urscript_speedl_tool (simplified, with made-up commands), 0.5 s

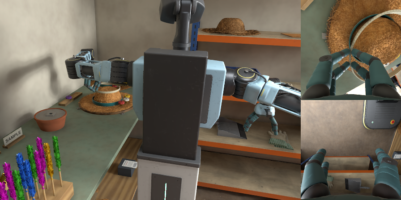R 541 541 1004, 0 100 0, -98 0 21, 112, tips 19 -66 131, 19 66 131, -19 66 131, -19 -66 131. L -343 502 1409, 9 99 6, 76 -10 64, 1, tips 19 8 130, 19 -9 131, -19 -9 131, -19 8 131. Base. Camera 1386, 1 37 93, 100 -3 0

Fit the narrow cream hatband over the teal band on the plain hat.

right: speedl(in_tool([0.000, 0.000, 0.000, 0.00, 0.00, 0.00]), a=5)
right: rq_move(0)
right: set_thumb([0.000, 0.000, 0.000])
right: set_index([0.000, 0.000, 0.000])
right: set_middle([0.000, 0.000, 0.000])
right: set_ring([0.000, 0.000, 0.000])
left: speedl(in_tool([0.005, -0.004, 0.051, 0.00, 0.00, 0.00]), a=5)
left: rq_move(255)
left: set_thumb([0.000, 0.000, 0.000])
left: set_index([0.000, 0.000, 0.000])
left: set_middle([0.000, 0.000, 0.000])
left: set_ring([0.000, 0.000, 0.000])
set_base([0.000, 0.000, 0.000])
